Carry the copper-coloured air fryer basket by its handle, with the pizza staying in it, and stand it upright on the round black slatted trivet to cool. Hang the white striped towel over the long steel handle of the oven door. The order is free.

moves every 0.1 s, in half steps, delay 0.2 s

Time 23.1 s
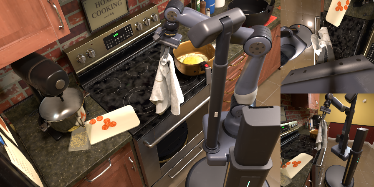C545 R501674480475597508413475542006e592646451

hold
hold
hold
hold
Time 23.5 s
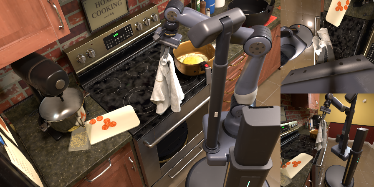C545 R501674480475597508413475542006e592646451

hold
hold
hold
hold
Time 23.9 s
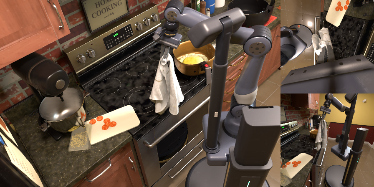C545 R501674480475597508413475542006e592646451

hold
hold
hold
hold
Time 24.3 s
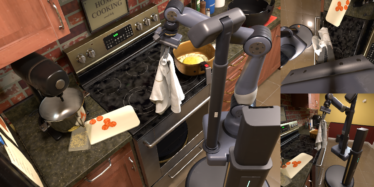C545 R501674480475597508413475542006e592646451

hold
hold
hold
hold
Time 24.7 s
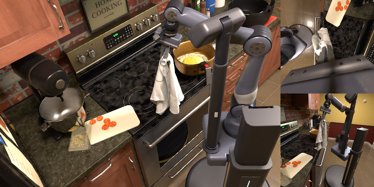C545 R501674480475597508413475542006e592646451

hold
hold
hold
hold
